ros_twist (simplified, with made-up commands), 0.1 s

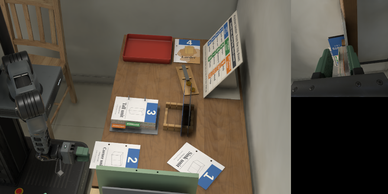R 391 -240 20, 100 2 0, 0 0 -100, 32. Base. Camera 772 -1216 1464, -8 68 -73, 99 12 0

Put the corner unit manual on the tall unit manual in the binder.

twist: {linear: {x: 0.079, y: 0.002, z: -0.034}, angular: {x: 0.00, y: 0.00, z: 0.00}}
gripper: {position: 0.032}
cmd_vel: {linear: {x: 0.000, y: 0.000}, angular: {z: 0.00}}
